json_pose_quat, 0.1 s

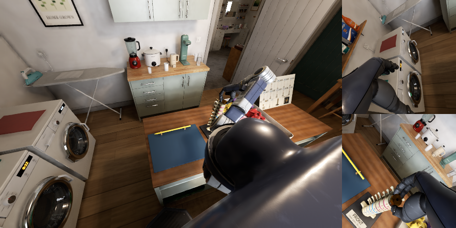R 312 -685 1175, 0 0 -100, 100 -4 0, 21, tips 14 29 124, 24 65 126, 6 64 125, -10 43 56, -22 42 51. L 494 348 1363, 0 0 -100, -100 0 0, 96, tips 15 12 123, 21 -106 124, 4 -106 125, -13 -107 122, -28 -104 102. Base. Head -40 45. Camera 94 -52 1626, 54 -46 -70, -64 -76 0
{"right": {"position": [0.312, -0.685, 1.175], "rotation": [0.000, 0.719, 0.695, 0.000], "gripper": 0.021, "thumb": [0.014, 0.029, 0.124], "index": [0.024, 0.065, 0.126], "middle": [0.006, 0.064, 0.125], "ring": [-0.010, 0.043, 0.056], "little": [-0.022, 0.042, 0.051]}, "left": {"position": [0.494, 0.348, 1.363], "rotation": [0.001, 0.707, -0.707, 0.000], "gripper": 0.096, "thumb": [0.015, 0.012, 0.123], "index": [0.021, -0.106, 0.124], "middle": [0.004, -0.106, 0.125], "ring": [-0.013, -0.107, 0.122], "little": [-0.028, -0.104, 0.102]}, "base": [0.000, 0.000, 0.000], "head": [-0.700, 0.779]}

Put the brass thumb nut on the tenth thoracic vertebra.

{"right": {"position": [0.311, -0.685, 1.173], "rotation": [-0.004, 0.864, 0.504, -0.001], "gripper": 0.006, "thumb": [0.015, 0.041, 0.121], "index": [0.023, 0.059, 0.124], "middle": [0.006, 0.059, 0.123], "ring": [-0.010, 0.043, 0.057]}, "left": {"position": [0.494, 0.347, 1.363]}, "head": [-0.699, 0.779]}
